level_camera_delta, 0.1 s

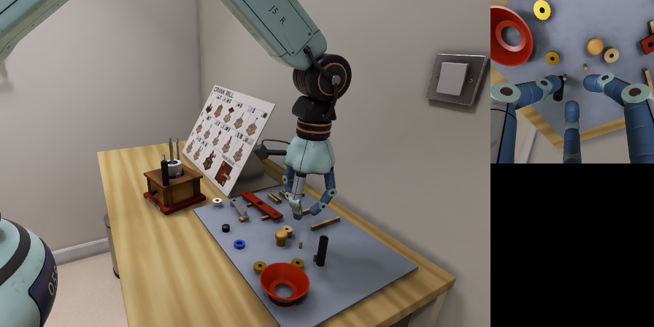R 121 302 501, -2 100 1, 49 0 87, 29, tips 0 -22 146, 19 11 146, -20 11 147. Base. Camera 428, 1 39 92, 100 -3 0

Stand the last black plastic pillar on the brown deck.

R531516483499500499501t500500500i500500500m500501500 B500500500
